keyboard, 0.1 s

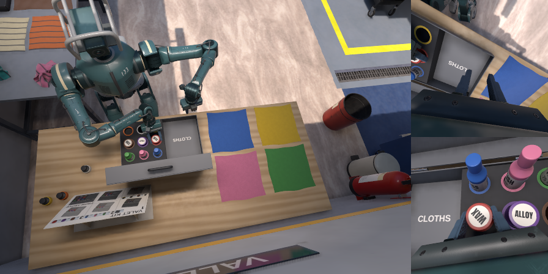R -178 1218 380, 20 80 -56, -94 0 -34, 50. L 24 1082 519, 0 100 -2, 91 1 40, 36. Base. Camera 1287, 9 94 32, 99 -10 0

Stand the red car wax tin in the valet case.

R> f1 z16
